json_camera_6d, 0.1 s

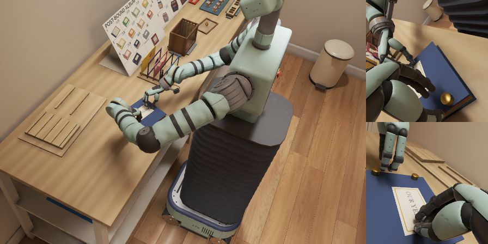R -159 -74 1717, -22 87 44, -96 -12 -24, 2, tips 13 32 104, 20 46 106, 5 47 105. L -218 8 1614, -12 64 76, -54 60 -59, 28, tips 12 -19 105, 20 -59 106, 6 -60 106. Base. Camera 1322, 11 -63 -76
{"right": {"position": [-0.159, -0.074, 1.717], "rotation": [0.158, 0.475, -0.866, -0.964, -0.117, -0.241], "gripper": 0.002, "thumb": [0.013, 0.032, 0.104], "index": [0.020, 0.046, 0.106], "middle": [0.005, 0.047, 0.105]}, "left": {"position": [-0.218, 0.008, 1.614], "rotation": [0.832, 0.482, -0.274, -0.542, 0.599, -0.590], "gripper": 0.028, "thumb": [0.012, -0.019, 0.105], "index": [0.020, -0.059, 0.106], "middle": [0.006, -0.060, 0.106]}, "base": [0.000, 0.000, 0.000]}

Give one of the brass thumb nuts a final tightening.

{"right": {"position": [-0.159, -0.068, 1.726], "rotation": [0.152, 0.475, -0.867, -0.967, -0.108, -0.229], "gripper": 0.007, "thumb": [0.012, 0.032, 0.104], "index": [0.020, 0.047, 0.106], "middle": [0.005, 0.055, 0.110]}, "left": {"position": [-0.252, -0.017, 1.618], "rotation": [0.942, 0.313, -0.123, -0.315, 0.693, -0.648], "gripper": 0.028, "thumb": [0.012, -0.019, 0.105], "index": [0.020, -0.060, 0.106], "middle": [0.006, -0.060, 0.106]}, "base": [0.000, 0.000, 0.000]}
